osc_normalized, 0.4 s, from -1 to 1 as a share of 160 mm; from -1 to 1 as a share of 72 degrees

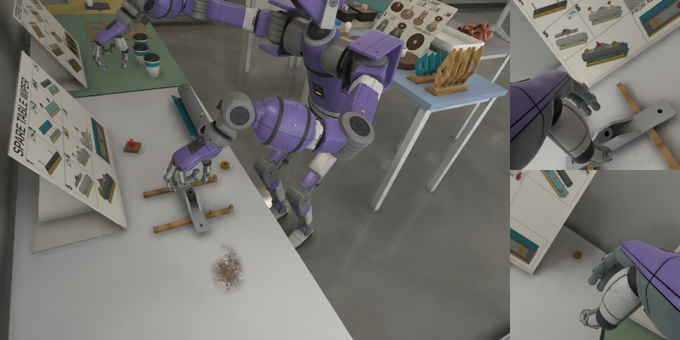R 655 -356 940, 0 0 -100, 95 -30 0, 37, tips 15 21 124, 24 73 125, 6 72 125, -10 40 66. L 701 144 859, 0 0 -100, -96 28 0, 56, tips 15 -11 124, 24 -82 126, 6 -82 126, -10 -40 66. Base. Camera 1017 644 1428, -55 -51 -66, -74 66 11

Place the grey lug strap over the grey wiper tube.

[0.000, 0.000, 0.000, 0.000, 0.000, 0.000, 0.24, 0.000, 0.000, 0.000, 0.000, 0.000, 0.000, 0.000, 0.000, 0.000, 0.000, 0.000, 0.000, 0.002, 0.007, -0.016, 0.003, -0.002, -0.002, -0.17, 0.000, 0.000, 0.000, 0.000, 0.000, 0.000, 0.000, 0.000, 0.000, 0.000, 0.000, 0.000, 0.000, 0.000, 0.000]
